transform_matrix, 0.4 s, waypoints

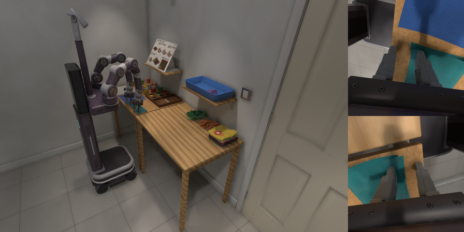R 323 -72 20, -20 3 -98, -98 1 20, 37. L 319 129 21, -21 -3 -98, 98 -1 -21, 37. Base. Camera -309 -1673 951, 48 72 -50, 83 -55 2
right matrix: -0.012 -0.979 -0.201 0.323 -1.000 0.006 0.030 -0.072 -0.028 0.201 -0.979 0.020; gripper: 0.037
left matrix: 0.004 0.977 -0.211 0.319 0.999 -0.011 -0.034 0.129 -0.036 -0.211 -0.977 0.021; gripper: 0.037
base: 0.000 0.000 0.000

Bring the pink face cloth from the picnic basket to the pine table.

right matrix: -0.012 -0.979 -0.204 0.310 -1.000 0.006 0.030 -0.074 -0.028 0.204 -0.978 0.020
left matrix: 0.004 0.977 -0.214 0.308 0.999 -0.011 -0.034 0.129 -0.036 -0.213 -0.976 0.021
